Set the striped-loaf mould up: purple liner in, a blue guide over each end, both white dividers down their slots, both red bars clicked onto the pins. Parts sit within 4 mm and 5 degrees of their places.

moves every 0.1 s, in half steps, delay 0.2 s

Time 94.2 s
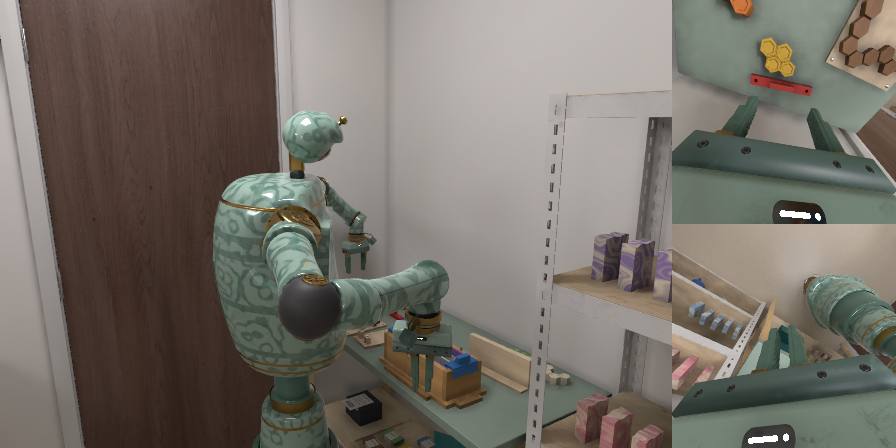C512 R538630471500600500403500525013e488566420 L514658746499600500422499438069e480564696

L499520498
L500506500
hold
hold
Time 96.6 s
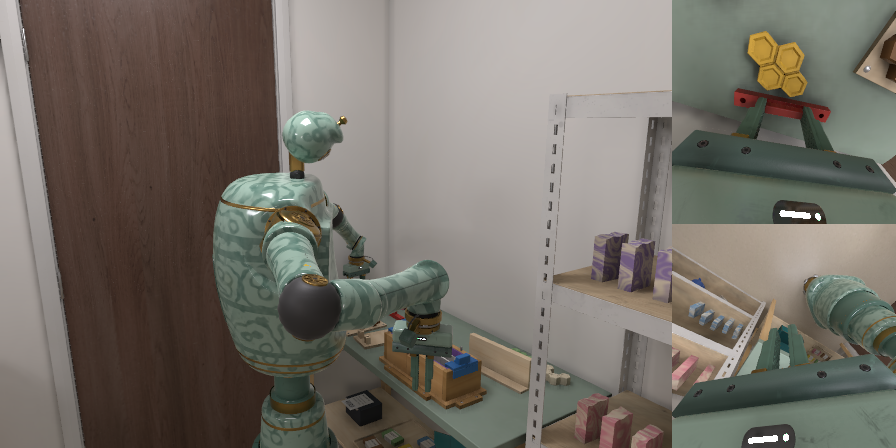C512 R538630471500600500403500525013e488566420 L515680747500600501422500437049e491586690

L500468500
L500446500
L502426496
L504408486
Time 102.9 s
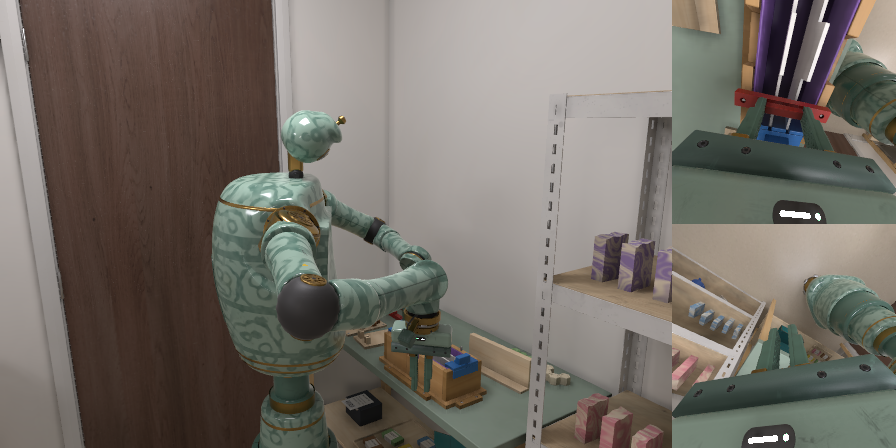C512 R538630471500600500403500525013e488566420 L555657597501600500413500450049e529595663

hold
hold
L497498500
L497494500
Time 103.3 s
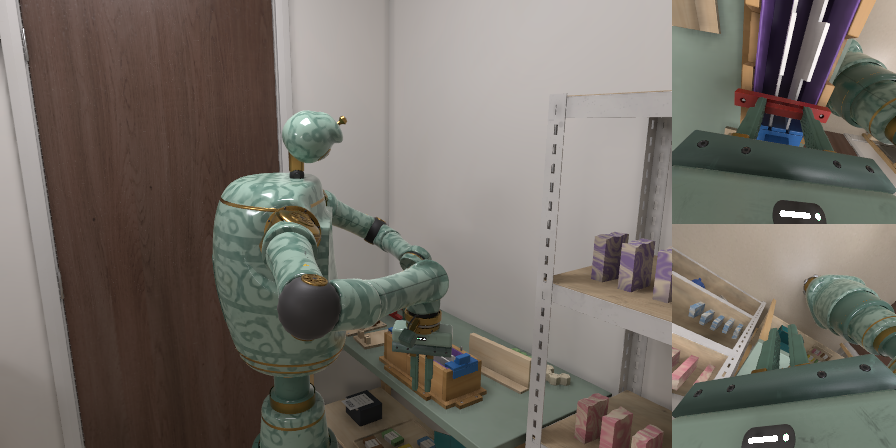C512 R538630471500600500403500525013e488566420 L555657597501600500413500450049e529595663

hold
hold
hold
L497498500500500500500
hold
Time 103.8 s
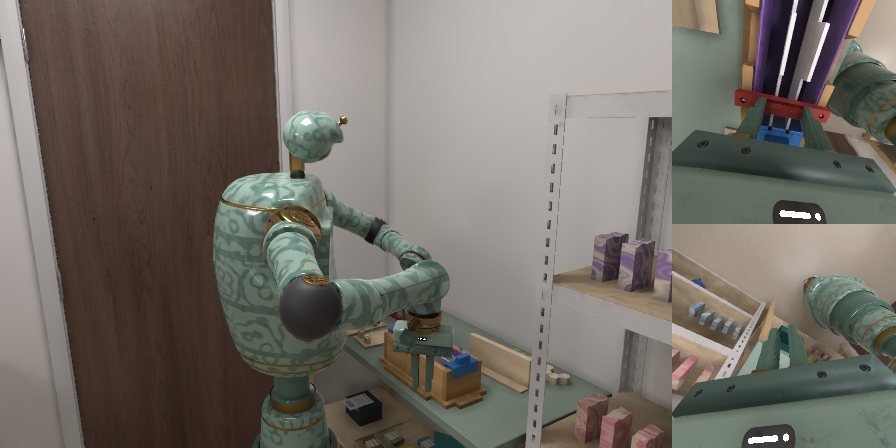C512 R539630471500600500403500525013e488566420 L555657597501600500413501450049e529595663

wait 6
L498498501500500500512
hold
hold
L500500500
L500498500
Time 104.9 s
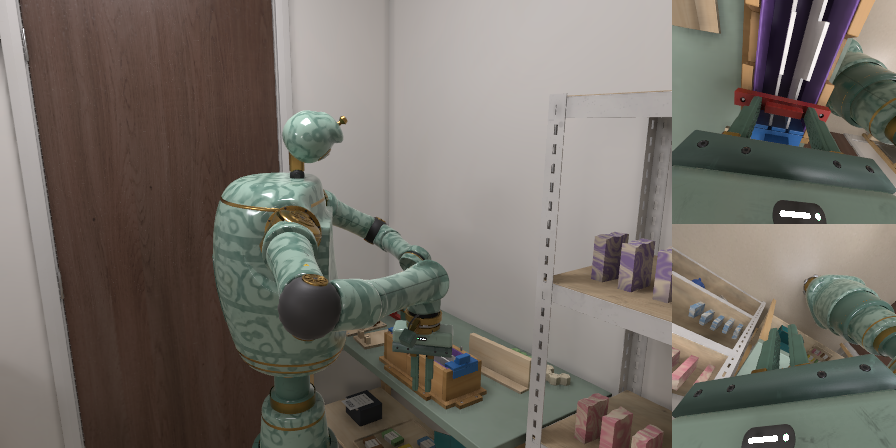C512 R538630471500600500403500525013e488566420 L555657597501600500413501450061e529594663

L499484498
L498468504
L498456523
L496454545498500501495
L492468575
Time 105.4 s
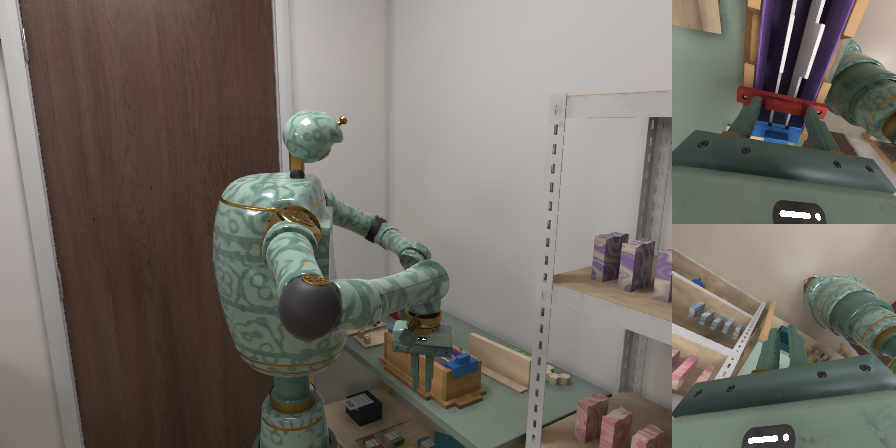C512 R538630471500600500403500525013e488566420 L555653597501600500413501450061e529593664

L493482597501500502495
L492492606
L492498606500502500496
L492500606
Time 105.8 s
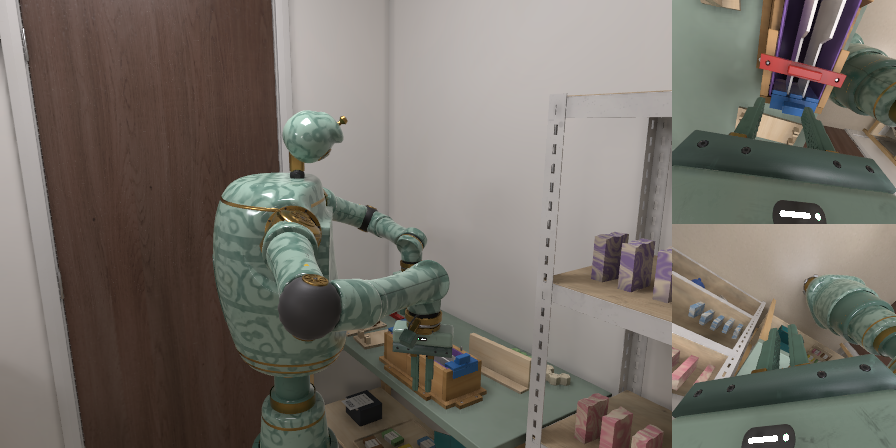C512 R538630471500600500403500525013e488566420 L553646615500600500413500450052e517583680

L492500606500500500497
L492500606
L491502607501500502496
L492502606
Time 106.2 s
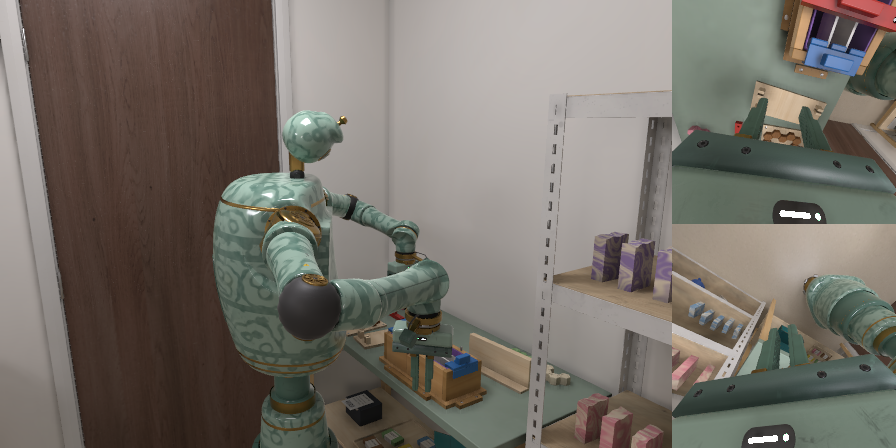C512 R538630471500600500403500525013e488566420 L552646639500600499413500451045e501575691

L492500606500500500496
L492500606
L492502606500500500496
L491512604
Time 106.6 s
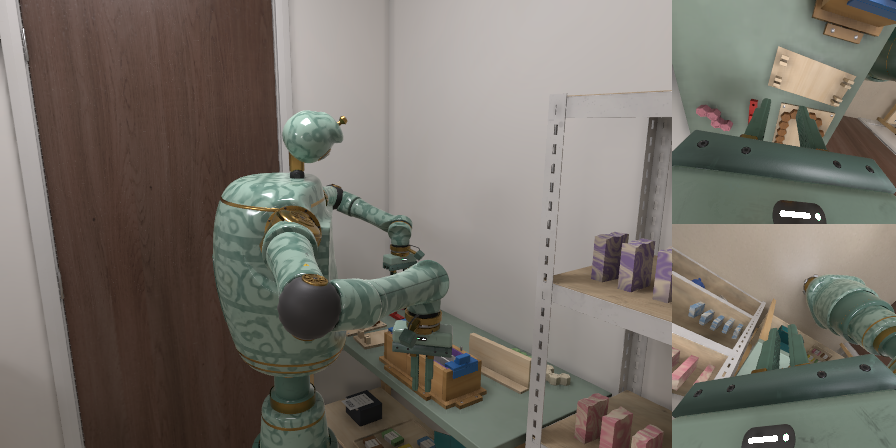C512 R538630471500600500403500525013e488566420 L550646659500600499413500451037e491569694

L491524599
L492548587
L494568570502500499497
L496574545
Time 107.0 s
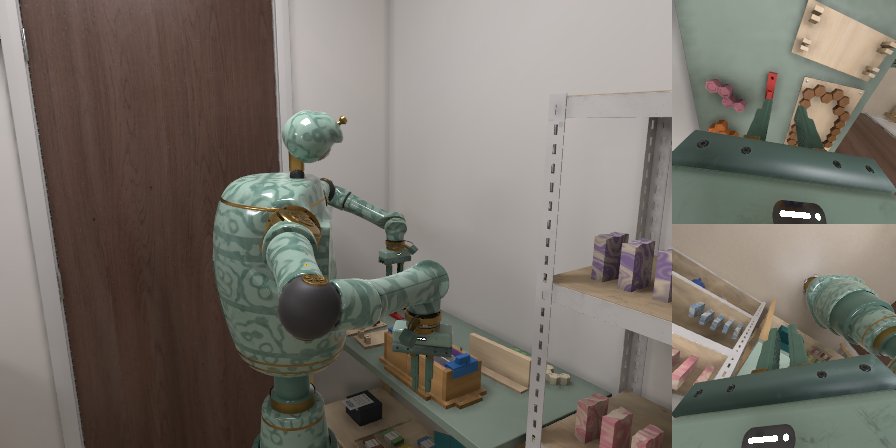C512 R538630471500600500403500525013e488566420 L548648682500600499413499451033e484564696

L498568523
L500552506
L499534498
L499516498
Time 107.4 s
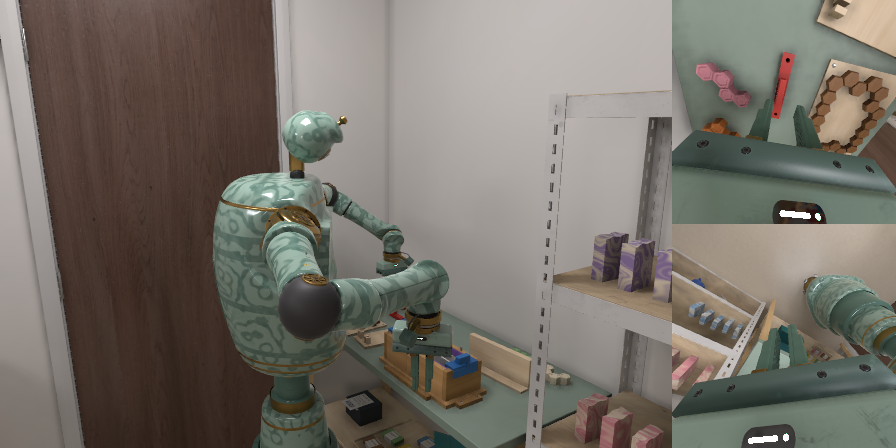C512 R538630471500600500403500525013e488566420 L547665694500600499413500451030e488570695

hold
L500500500
hold
L500502500
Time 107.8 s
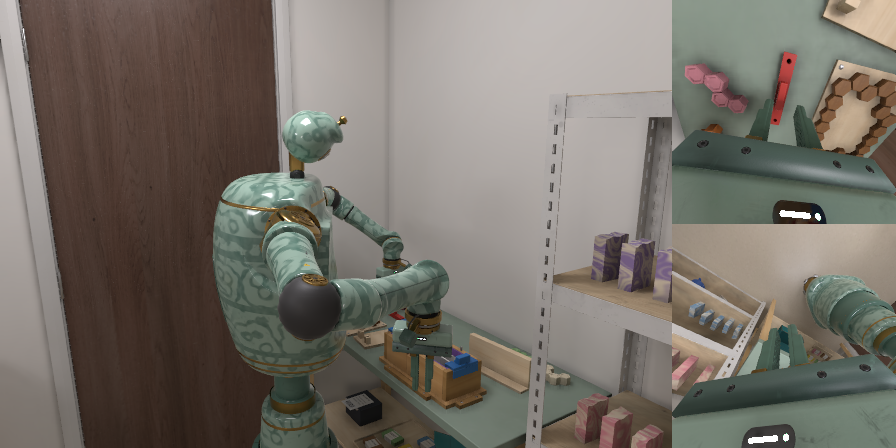C512 R538630471500600500403500525013e488566420 L547668694500600500413500451030e488571694

L501512502
L503524503
L503538503
L503546503502500499500
L501540502
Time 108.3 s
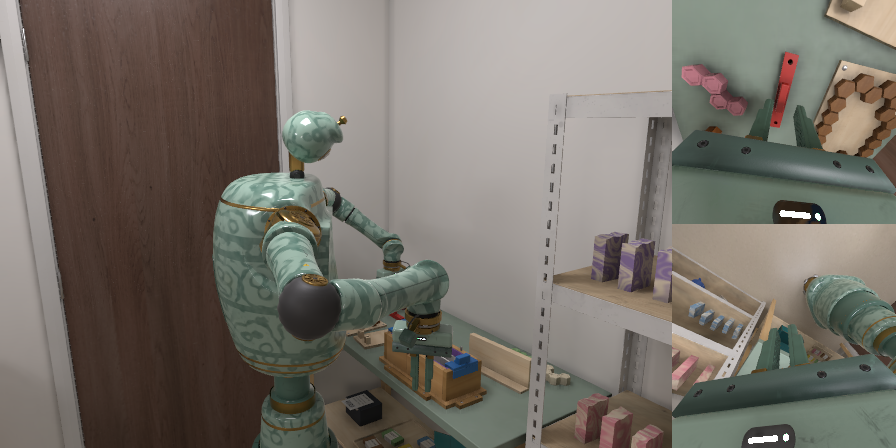C512 R538630471500600500403500525013e488566420 L547671694500600500413500451030e490573694

L500526500
L500514500
hold
L500500500
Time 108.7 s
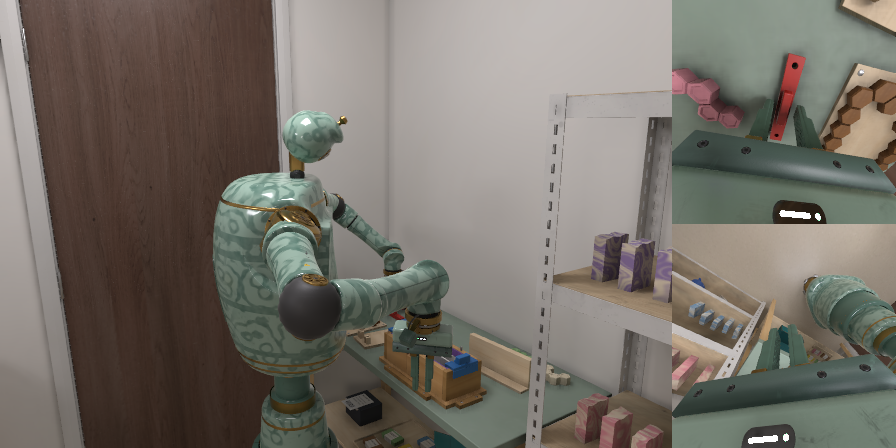C512 R538630471500600500403500525013e488566420 L548680695501600500413501451030e493578692

L498500501500500500470
hold
hold
hold
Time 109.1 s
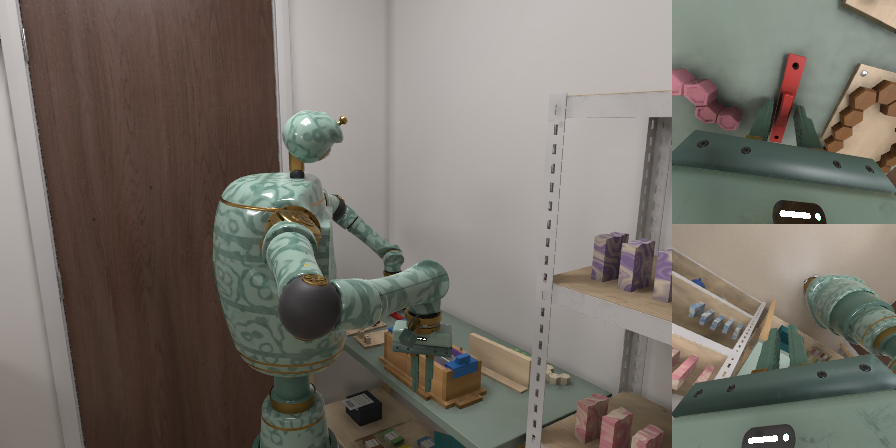C512 R538630471500600500403500525013e488566420 L548680695501600500413501451030e493578692

hold
hold
hold
hold
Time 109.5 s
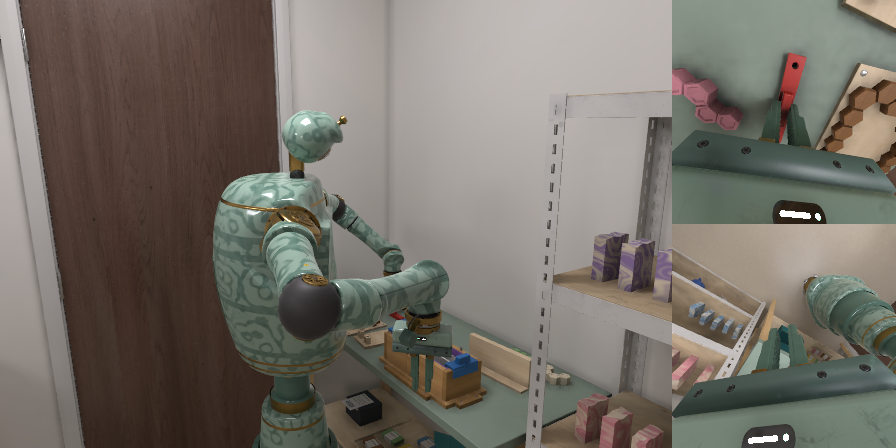C512 R538630471500600500403500525013e488566420 L548680695501600500413501451011e493578692

L500496500
L500484500
L500468500
L500444497
L500422494500502500500
L504406489500504500500
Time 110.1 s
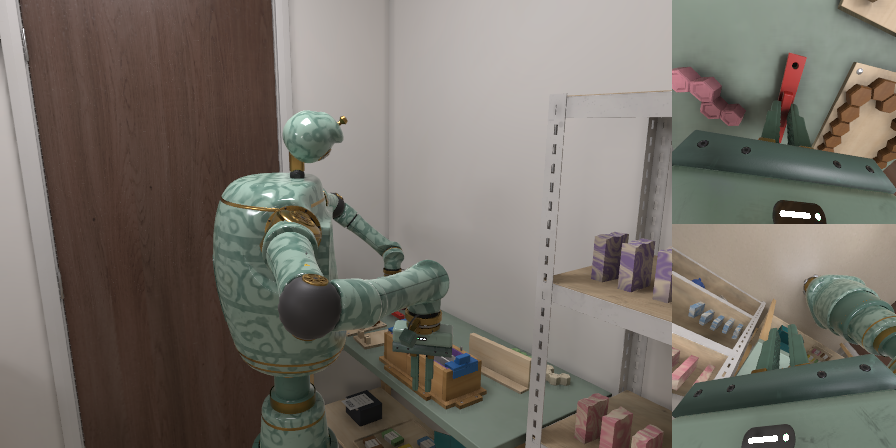C512 R538630471500600500403500525013e488566420 L548675695501600500413501451011e490574694

L505400478498508501500
L509402458498516501500
L513416437501522502500
L516444416501528502500
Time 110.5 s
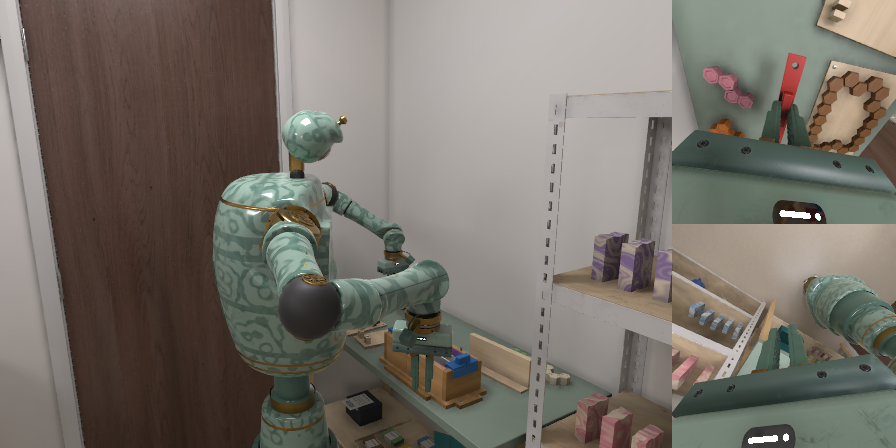C512 R538630471500600500403500525013e488566420 L549655691501600500410501455011e484565696

L519470401498536501500
R500500500 L521486394498538501500
L521496391498538501500e552528488
L520500390499538498500
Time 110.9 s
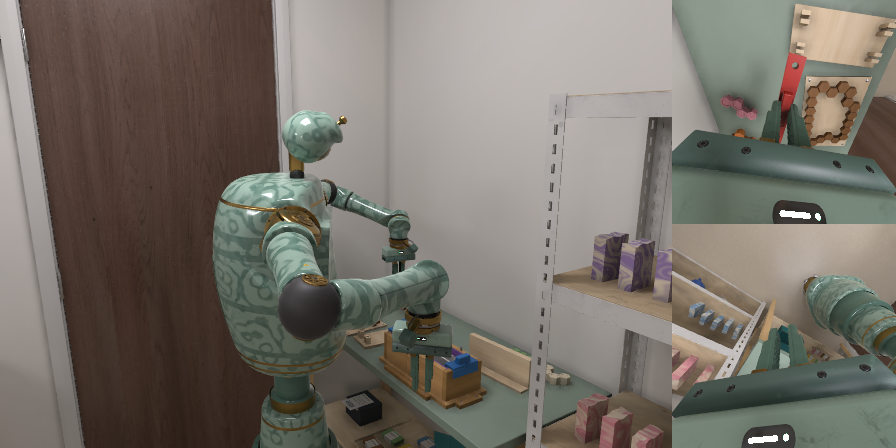C512 R538630471500600500403500525013e488566420 L552644672500600501403500478011e489568695

L521498391499538498500
L521498391500538500500
L521498391500538500500
L518500391500538500500
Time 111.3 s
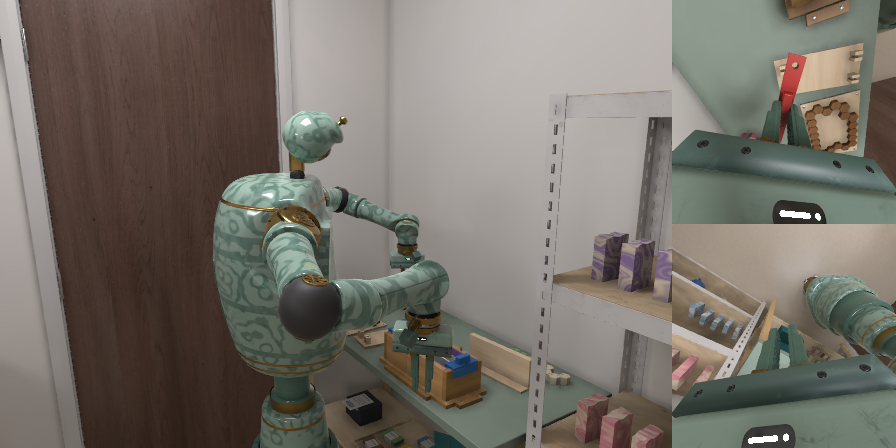C512 R538630471500600500403500525013e488566420 L557644648500600500400500507011e504575690

L519500392498538501500
L519498392497538500500
L519498392499538498500
L519498392500538500500
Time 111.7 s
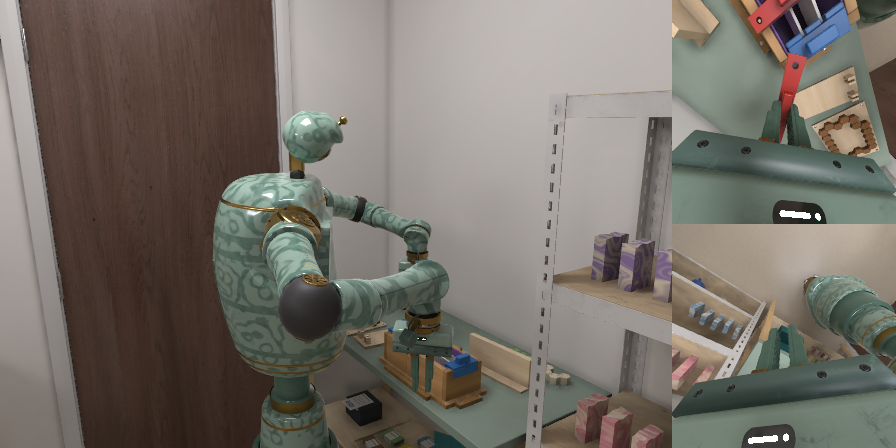C512 R538630471500600500403500525013e488566420 L561644626500600501405500532011e517580682

L521498391500538500500
L519498392499538498500
L519498392499538498500
L521500394499538498500
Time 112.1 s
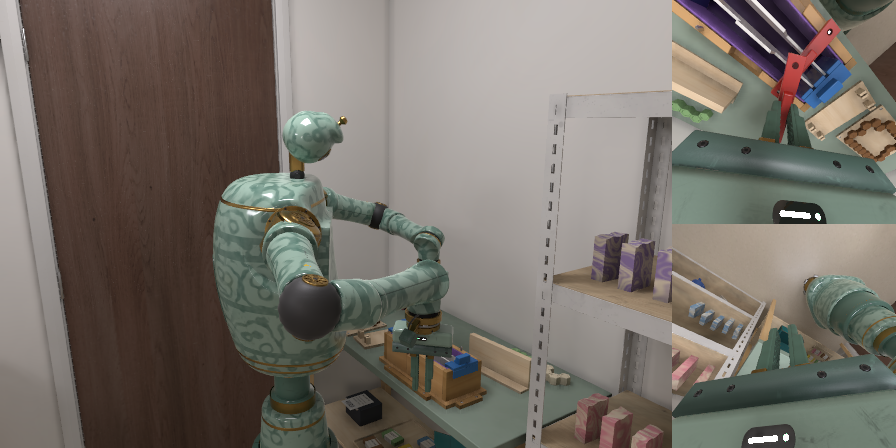C512 R538630471500600500403500525013e488566420 L567644599499600501421499561011e537583661

L520504397499536498500
L517512408499532498500
L514520426499526498500e518514428
L507524455499516498500
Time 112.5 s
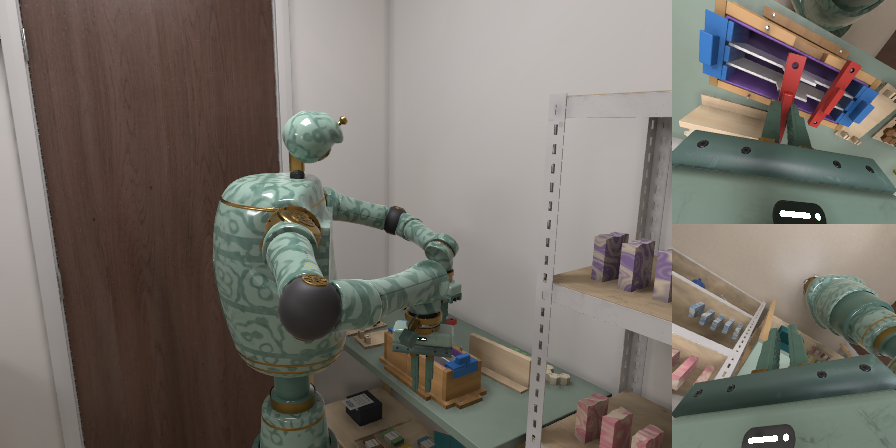C512 R538630471500600500403500525013e488566420 L571645576500600501441500581011e547583640

L502524480499506498500
L500516494500502500500
hold
hold
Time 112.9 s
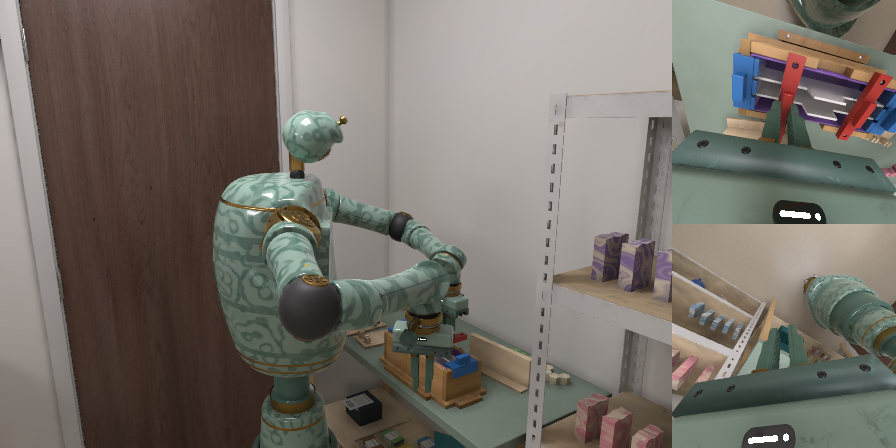C512 R538630471500600500403500525013e488566420 L573650567501600501450500586011e548586633

hold
hold
L500498503
hold
hold
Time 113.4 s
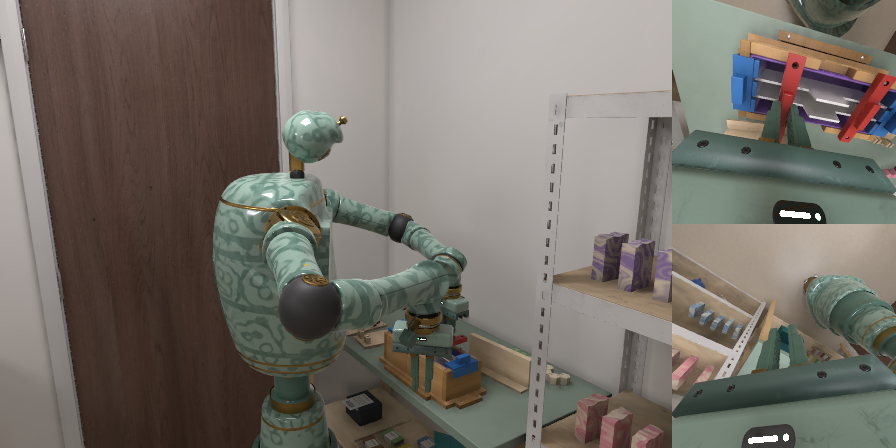C512 R538630471500600500403500525013e488566420 L573650567501600501450500587011e548586633

L498498501
L497500500
L497506497498500501500
L496508495
L496508495
L497510497
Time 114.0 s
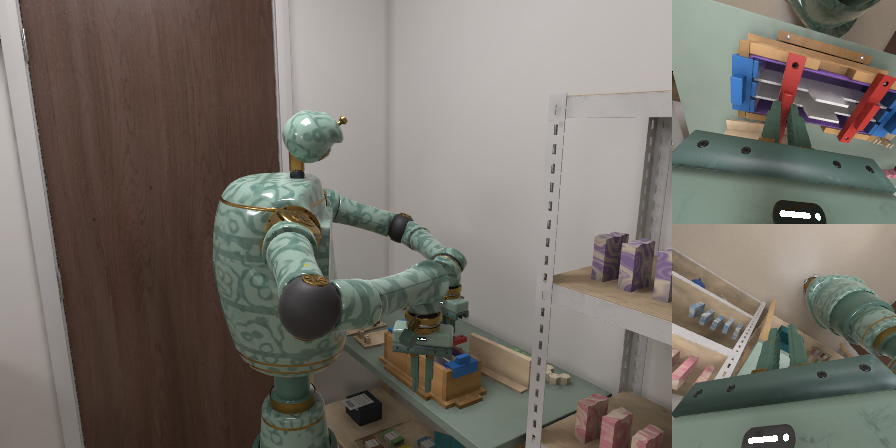C512 R538630471500600500403500525013e488566420 L573651567500600500450500587011e547586633

L499510498
L500510500
L500510500
L499510498
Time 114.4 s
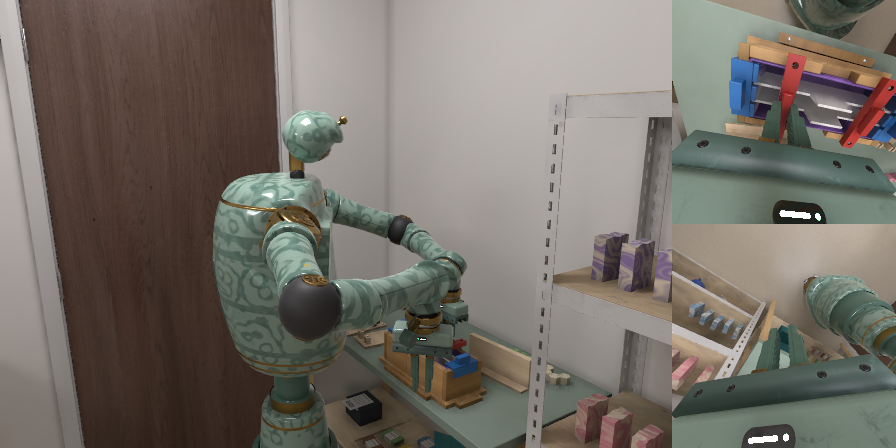C512 R538630471500600500403500525013e488566420 L572653566500600500450500586011e547587633

L499510498
L498510501
L498510501
L498510501
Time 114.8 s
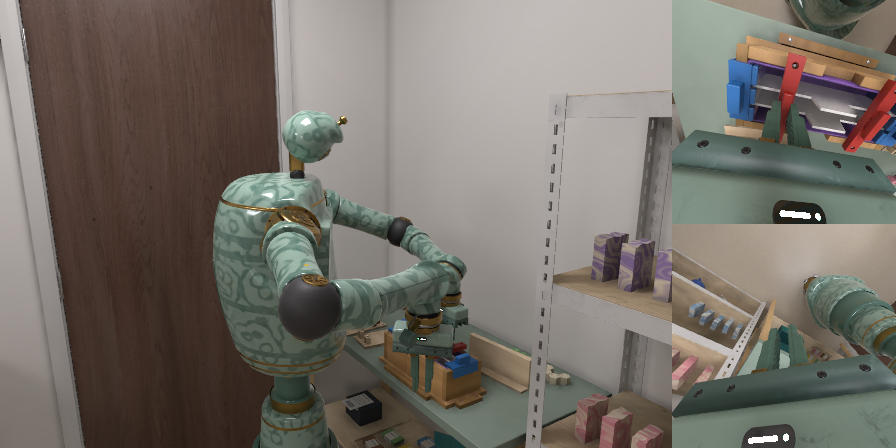C512 R538630471500600500403500525013e488566420 L572656566500600500450500587011e547589632

L500512500
L500518500
L498522501
L498526501
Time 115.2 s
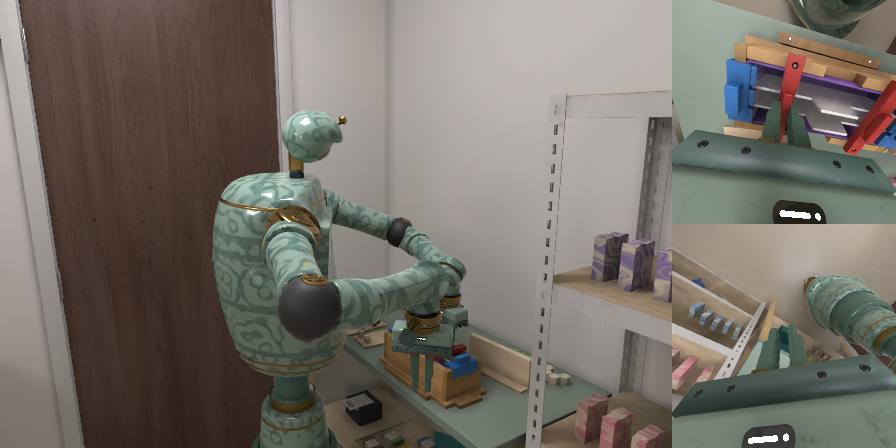C512 R538630471500600500403500525013e488566420 L572656566500600500450500586011e546589632

L497530500498500501500
L498534501
L500500500500500500500
hold
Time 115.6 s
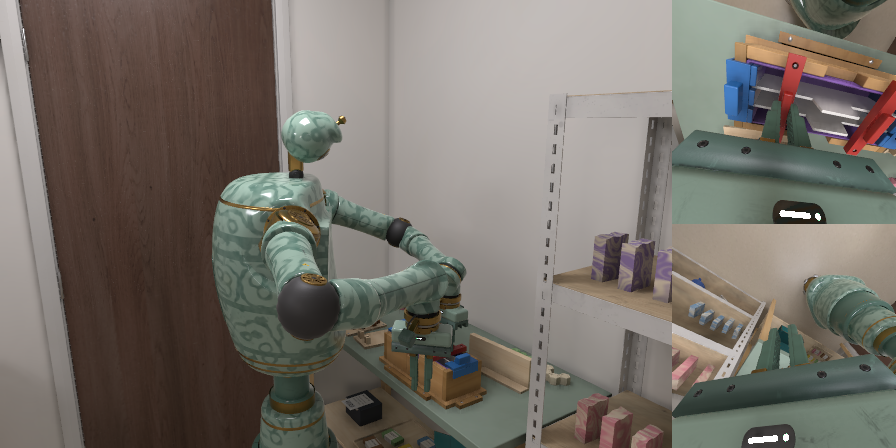C512 R538630471500600500403500525013e488566421 L572657566500600500450500586011e546589632

hold
hold
hold
hold
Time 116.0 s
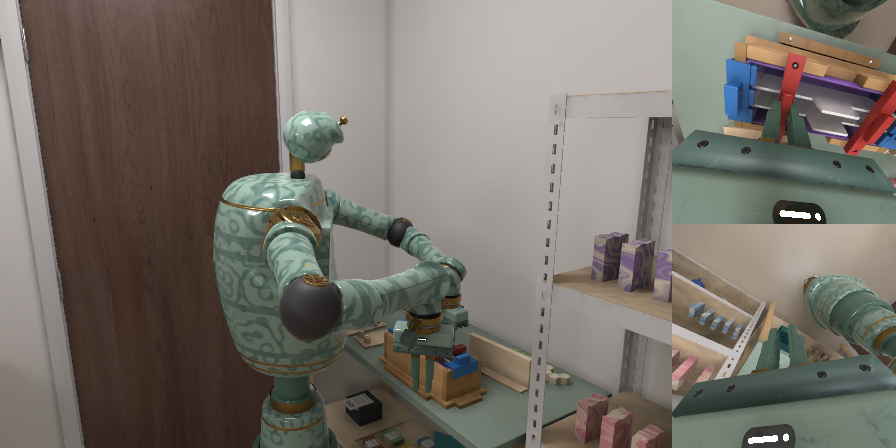C512 R539630471500600500403500525013e488566420 L572657566500600500450500586011e547589632

L497498500
L497496500
L497494500
hold
hold
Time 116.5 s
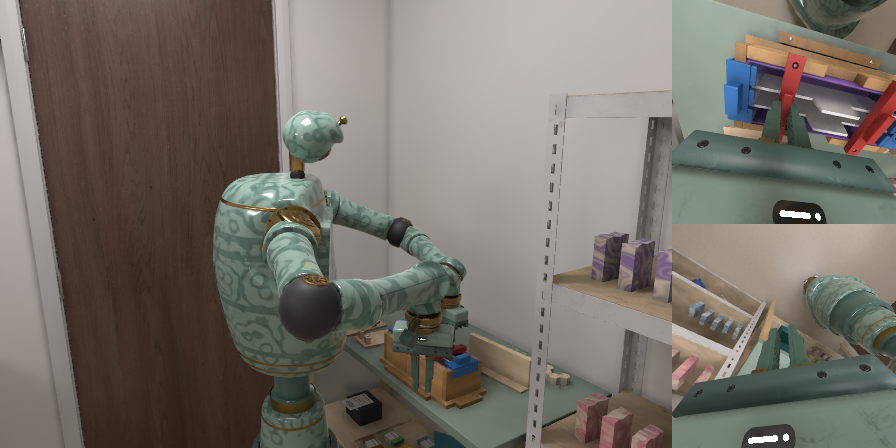C512 R539630471500600500403500525013e488566420 L572657566500600500450500586011e547589632

L497498500
hold
hold
hold
L498498501
hold
hold
hold
L498498501500500500512
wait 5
L500496500
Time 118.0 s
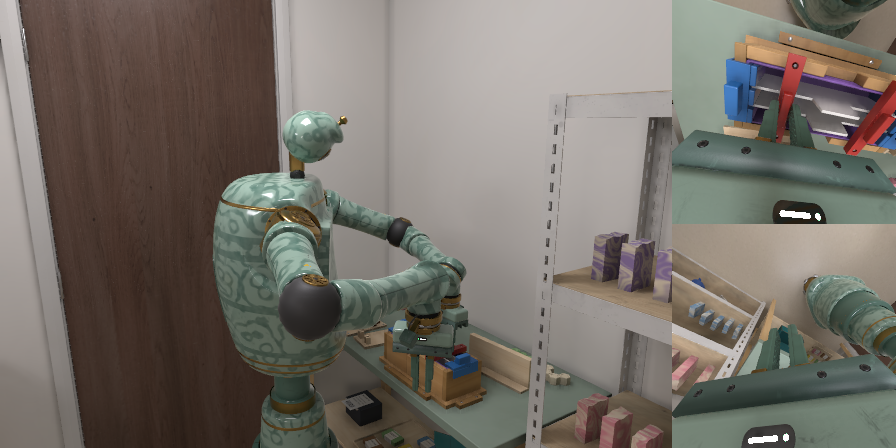C512 R538630471500600500403500525013e488566420 L572657566500600500450500586023e546589632

L500484500
L497468500
L497446500
L494430500
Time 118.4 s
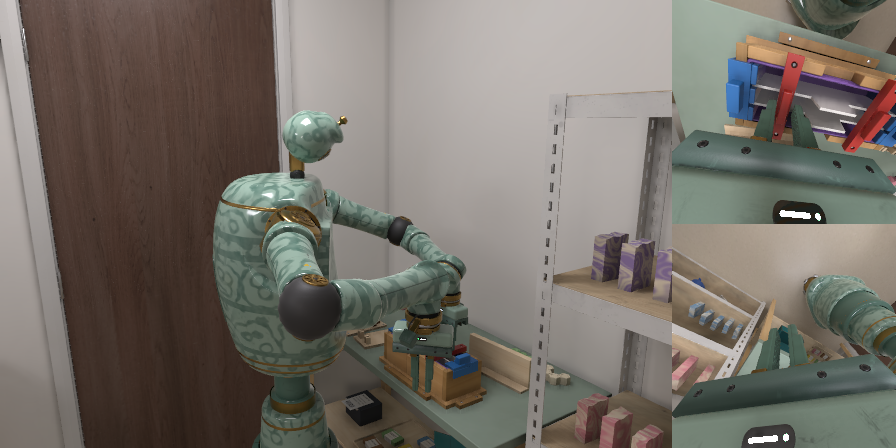C512 R538630471500600500403500525013e488566420 L572654566500600500450500586023e547588633

L491416495
L482408491501500502500
L473418486e510460494
L467438483
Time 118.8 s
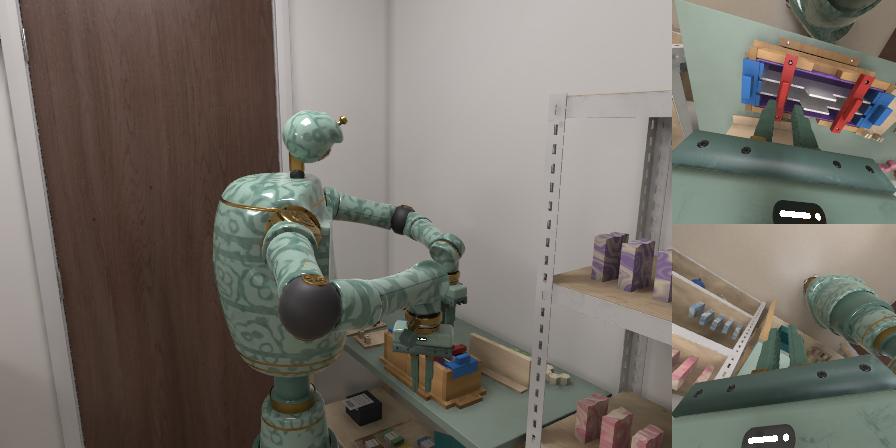C512 R538630471500600500403500525013e488566420 L570635565500600500450501586023e550576634

L472460485
L478476490
L488490495
hold
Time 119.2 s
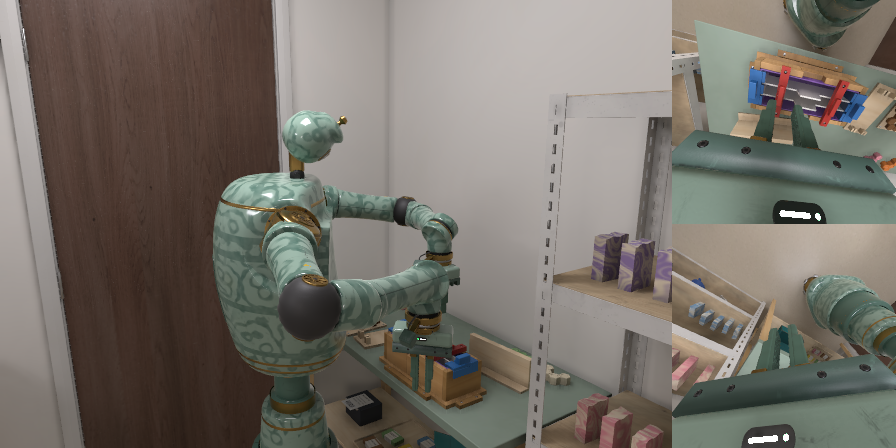C512 R538630471500600500403500525013e488566420 L564625562500600500450500586023e551572632

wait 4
L499500498
hold
hold
hold
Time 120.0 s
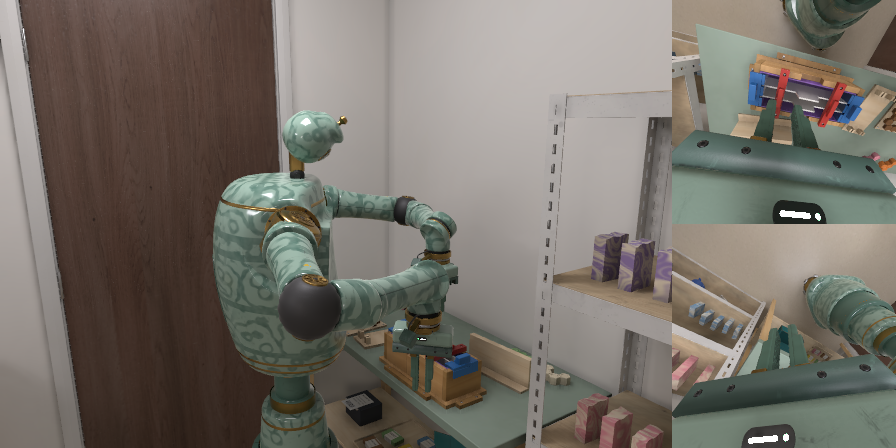C512 R538630471500600500403500525013e488566420 L564625561500600500450500586023e551572632

hold
hold
hold
hold
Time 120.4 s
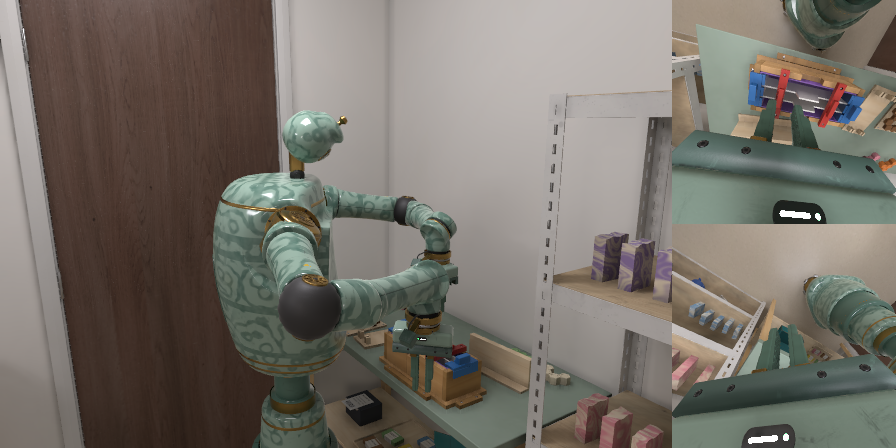C512 R538630471500600500403500525013e488566420 L564625561500600500450500586023e551572632

hold
hold
hold
hold
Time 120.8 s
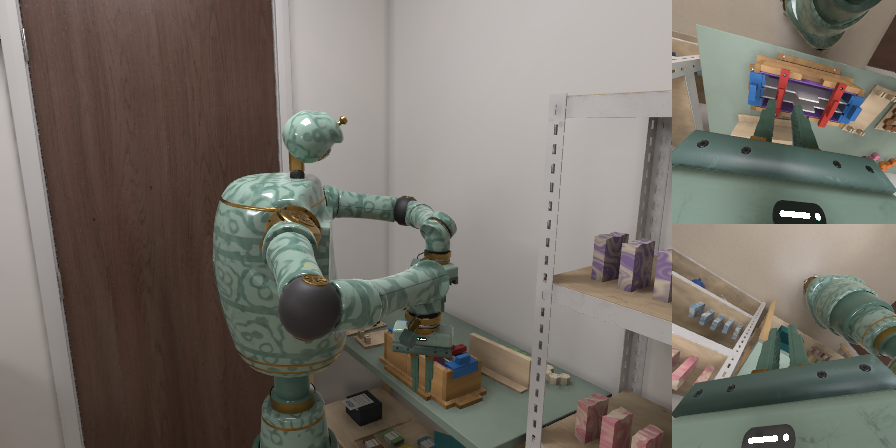C512 R538630471500600500403500525013e488566420 L564625561500600500450500586023e551572632

done
